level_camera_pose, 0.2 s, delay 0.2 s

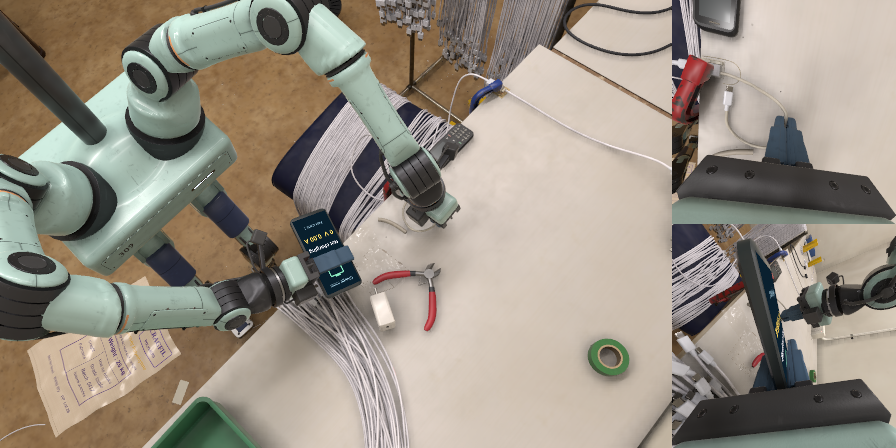R -90 880 316, 82 34 46, 38 -92 0, 13. L 91 947 415, 23 97 7, 71 -12 -70, 4. Camera 986, -11 91 40, 99 12 0
R477720329582534546538408500013 L523737354523597507571488430004

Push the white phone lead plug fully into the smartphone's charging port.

R477720329582534546538408500000 L530738356520598507594483471005
